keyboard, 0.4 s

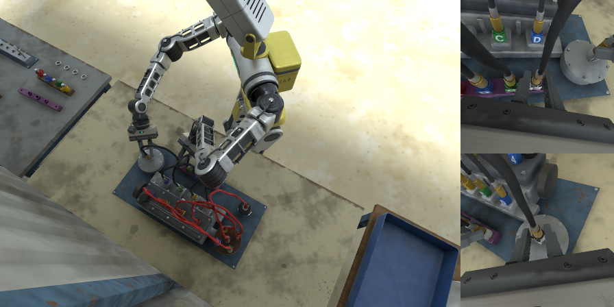R -351 1086 444, 10 65 -75, -99 0 -13, 24. L -209 1106 419, -54 65 -53, -71 0 71, 23. Base. Camera 1176, 0 92 38, 100 -1 0

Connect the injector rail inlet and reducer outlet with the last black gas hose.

R> a1 r5 w5 z5 L> d3 r5 w3 z7
